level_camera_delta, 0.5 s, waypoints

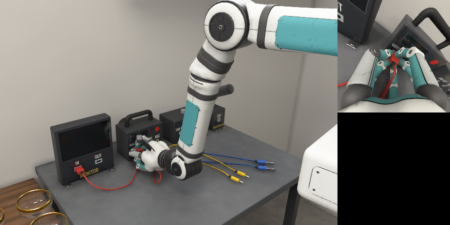R -101 529 930, -61 25 75, 78 29 55, 11, tips 0 -18 146, 15 -3 144, 7 12 145, -5 7 141, -9 -4 140. Base. Camera 573, 0 38 92, 100 -1 0

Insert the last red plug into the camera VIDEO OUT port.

R499500502500500500499t500526483i473507480m483474476r514481482l519507485 B500500500
